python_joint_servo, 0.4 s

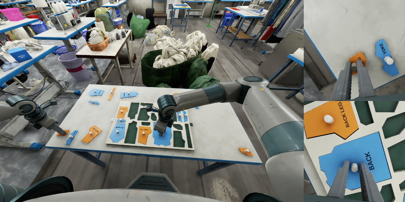R joints 79 22 -101 126 -108 84 44, 410 -38 26, 0 0 -100, 89 -46 0, 24. L joints 84 94 -108 116 79 -69 3, 376 573 21, 0 0 -100, -36 -93 0, 13. Torso joints 703. Base. Head 4 49. Camera 132 8 626, 66 4 -75, 7 -100 0
right.servo_j([1.371, 0.379, -1.765, 2.197, -1.882, 1.468, 0.761])
right.gripper.move(0.024)
left.servo_j([1.474, 1.632, -1.883, 2.021, 1.382, -1.198, 0.057])
left.gripper.move(0.013)
torso.move(0.703)
base.move(0.000, 0.000, 0.000)
head.move(0.067, 0.850)

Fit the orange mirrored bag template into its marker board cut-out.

right.servo_j([1.414, 0.386, -1.727, 2.222, -1.818, 1.491, 0.757])
right.gripper.move(0.032)
left.servo_j([1.503, 1.653, -1.827, 2.048, 1.419, -1.277, 0.019])
left.gripper.move(0.000)
head.move(0.065, 0.850)
